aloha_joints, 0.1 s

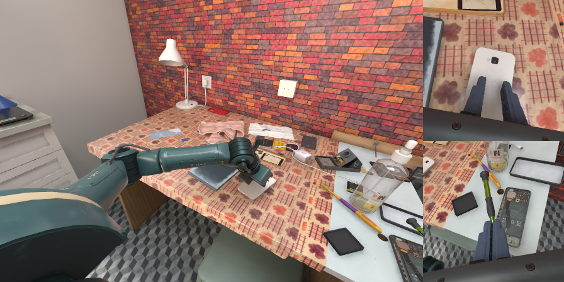R joints 63 77 -62 131 -110 53 24, 452 -222 123, 58 39 -71, 55 -84 -1, 1. L joints 62 45 -67 103 -132 70 41, 569 176 32, 56 -13 -82, -26 -97 -2, 24. Torso joints 252. Base. Head 35 30. Camera 103 52 455, 71 49 -51, 57 -82 0
[1.083, 0.779, -1.175, 1.804, -2.306, 1.218, 0.723, 0.22, 1.103, 1.343, -1.087, 2.284, -1.915, 0.926, 0.420, 0.01, 0.252, 0.000, 0.000, 0.000, 0.611, 0.532]

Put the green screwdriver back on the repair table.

[1.108, 0.788, -1.158, 1.829, -2.278, 1.255, 0.722, 0.55, 1.102, 1.343, -1.088, 2.284, -1.916, 0.925, 0.420, 0.00, 0.253, 0.000, 0.000, 0.000, 0.610, 0.532]
